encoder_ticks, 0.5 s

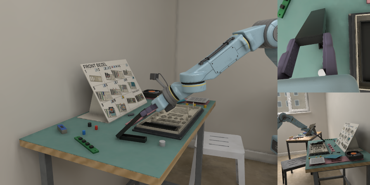R joints -14 42 0 84 -88 32 -88, 773 93 118, 77 -27 -58, -33 -94 -1, 41. Torso joints 418. Base. Camera 806 896 352, 0 -98 -21, -100 0 0
1889,2520,2053,3005,1045,2407,1050,41,418,0,0,2048

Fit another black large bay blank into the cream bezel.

1987,2566,2119,2868,1159,2390,840,32,418,0,0,2048
